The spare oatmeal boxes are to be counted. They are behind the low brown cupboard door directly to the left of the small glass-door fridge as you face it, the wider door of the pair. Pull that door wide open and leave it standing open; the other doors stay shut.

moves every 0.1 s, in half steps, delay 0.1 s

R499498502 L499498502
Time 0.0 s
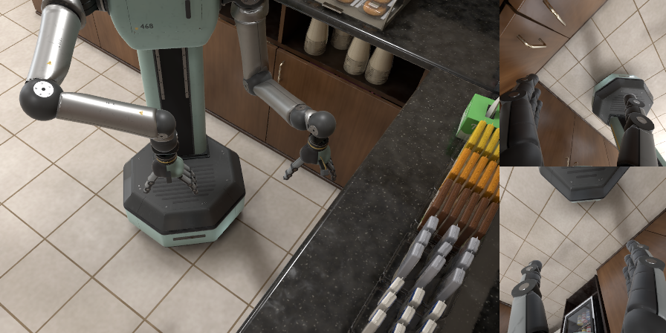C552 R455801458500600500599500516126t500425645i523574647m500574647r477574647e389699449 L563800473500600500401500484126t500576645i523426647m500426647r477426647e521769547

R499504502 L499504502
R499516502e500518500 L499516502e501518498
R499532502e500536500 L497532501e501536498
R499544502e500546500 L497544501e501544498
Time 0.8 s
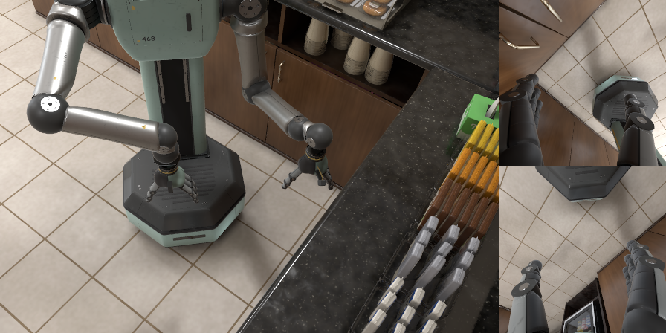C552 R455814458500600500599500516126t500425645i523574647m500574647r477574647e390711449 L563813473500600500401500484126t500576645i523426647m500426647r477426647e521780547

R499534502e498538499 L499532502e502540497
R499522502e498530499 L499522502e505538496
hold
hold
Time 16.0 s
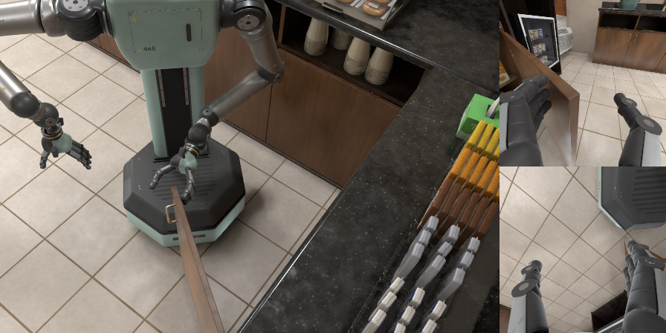C552 R360821493500600500599500516126t500425645i523574647m500574647r477574647e306706522 L447822469460521411409500541100t500559645i523441647m500442646r477441647e533783575

L404496463507522497500
L405496459508522496500e458520429
L410498455508522496500e458516422
L411498449508522496500e456512418
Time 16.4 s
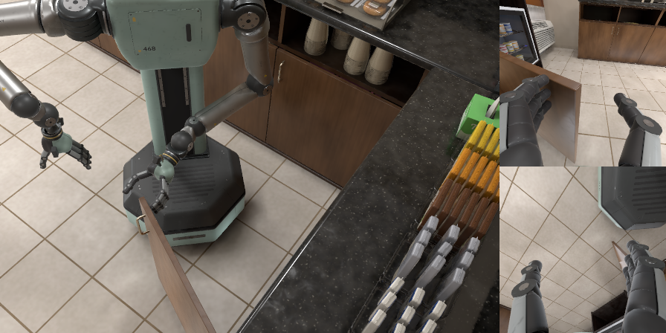C552 R360821493500600500599500516126t500425645i523574647m500574647r477574647e306706522 L425822461447526419416500555100t500559645i523441647m500442646r477441647e524788563

L417498448508520496500e453506419
L421496446505520496500e452500416
L428496446505520496500
L435496443505518496500
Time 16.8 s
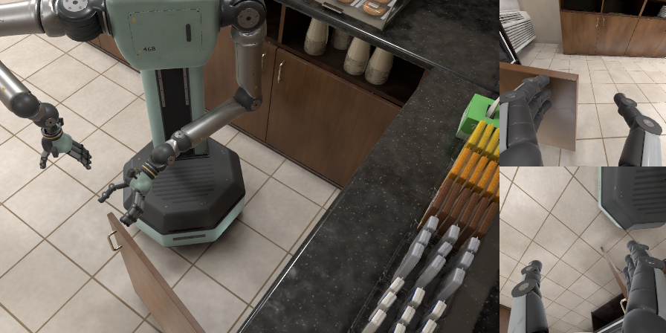C552 R360821493500600500599500516126t500425645i523574647m500574647r477574647e306706522 L406822450436531429426500567100t500559645i523442647m500442646r477441647e513789545

L443496445505516496500
L449496450505516496500
L455496451505514496500
L460496455502514497500e468472429
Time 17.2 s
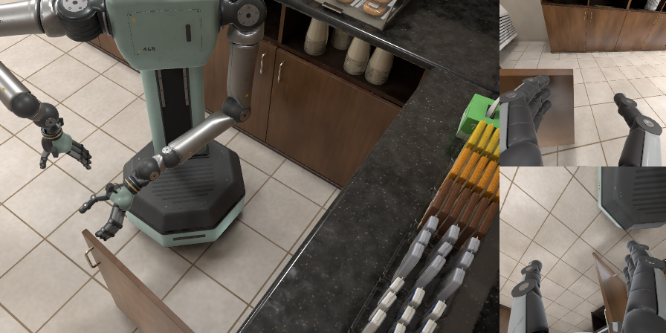C552 R360821493500600500599500516126t500425645i523574647m500574647r477574647e306706522 L393822438429535439435500576100t500559645i523442647m500442647r477441647e504787529

L464496460502512497500e478468424
L471496464502510497500e482466429
L476494467502508497500e479468441
L481496471501508498500e480470451
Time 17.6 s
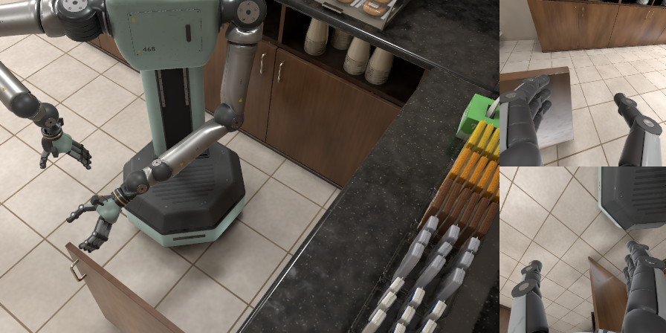C552 R360821493500600500599500516126t500425645i523574647m500574647r477574647e306706523 L384822429425538446442500581100t500559645i523442647m500442646r477441647e498780514

L483498479501506498500e481472459
L489496481501504498500e484474466
L492496487e488482475
Le493492488
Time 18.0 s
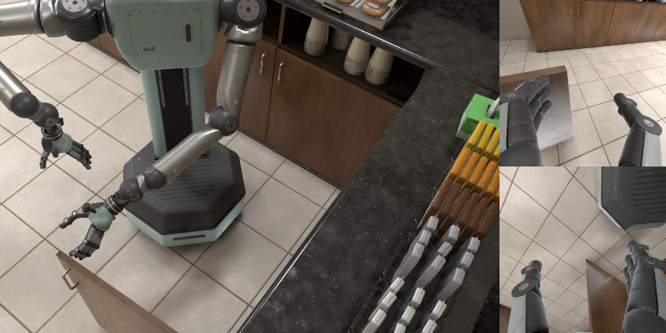C552 R360821493500600500599500516126t500425645i523574647m500574647r477574647e306706523 L380822423423540450446500584100t500559645i523442647m500442646r477441647e494774505

hold
hold
hold
L517496518t500502500i500499500m500498500r500499500
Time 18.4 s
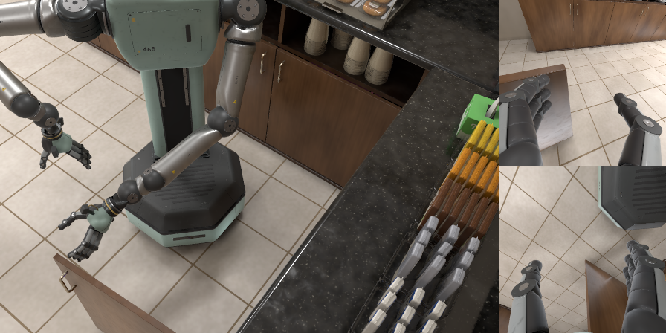C552 R360821493500600500599500516126t500425645i523574647m500574647r477574647e306706523 L380822422423540450446500584100t500559645i523442647m500442647r477441647e494773504

L534492539t500506500i500495500m500495500r500496500
L551488560t500509500i500492500m500492500r500492500
L559486570t500510500i500490500m500490500r500490500
L564488573t500508501i500491500m500492501r500489500
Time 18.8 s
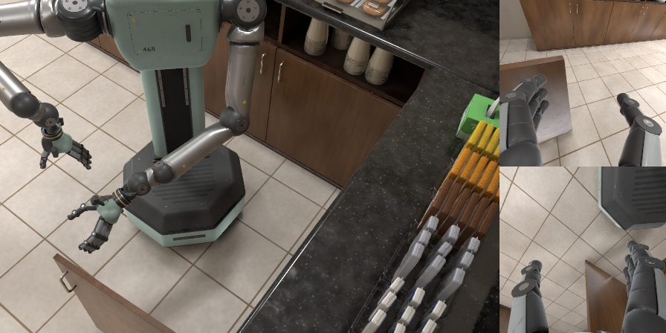C552 R360821493500600500599500516126t500425645i523574647m500574647r477574647e306706523 L388820431423540450446500584113t500566645i523435647m500435647r477435647e503778509

L559488570t500508500i500492500m500492500e579518544
L548490558m500496500e563508535
L535492542e542504527
L518496524500502500500e521502516
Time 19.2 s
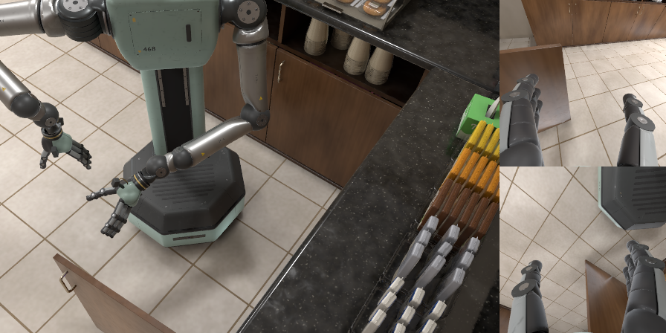C552 R360821493500600500599500516126t500425645i523574647m500574647r477574647e306706523 L400818445423540450446500584126t500575645i523426647m500426647r477426647e520783520

L507498507
hold
hold
hold
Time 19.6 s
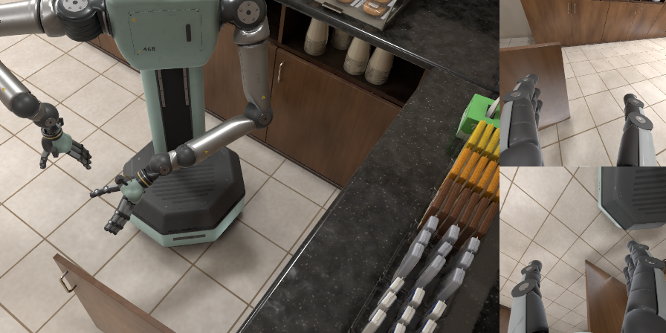C552 R360821493500600500599500516126t500425645i523574647m500574647r477574647e306706523 L401818447423540451446500584126t500576645i523426647m500426647r477426647e523783522

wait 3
L501496503
hold
L502498501
hold
hold
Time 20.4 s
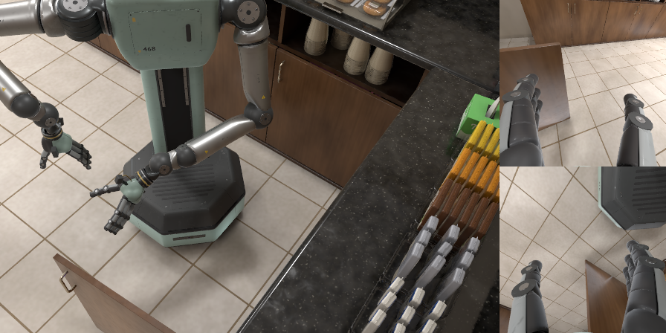C552 R360821493500600500599500516126t500425645i523574647m500574647r477574647e306706523 L401818447423540451446500584126t500576645i523426647m500426647r477426647e523783522

hold
hold
hold
hold
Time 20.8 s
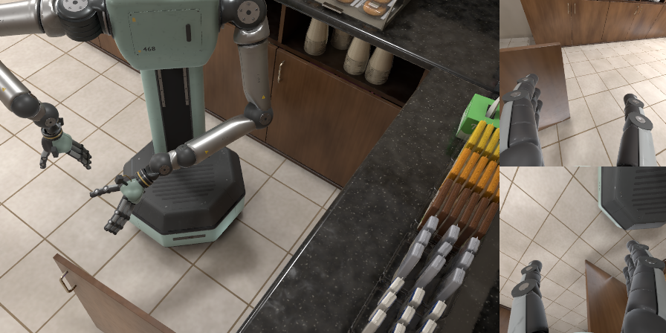C552 R360821493500600500599500516126t500425645i523574647m500574647r477574647e306706523 L401818447423540451446500584126t500576645i523426647m500426647r477426647e523783522

hold
hold
hold
hold
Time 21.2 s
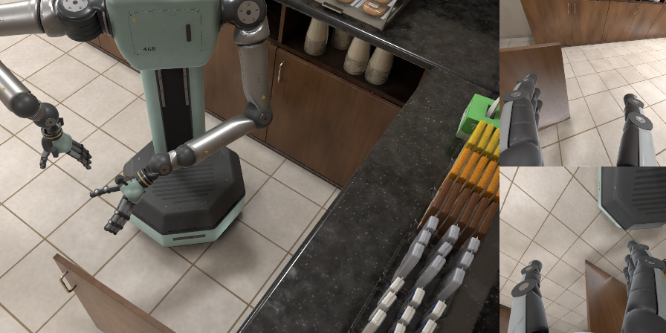C552 R360821493500600500599500516126t500425645i523574647m500574647r477574647e306706523 L401818447423540451446500584126t500576645i523426647m500426647r477426647e523783522

done
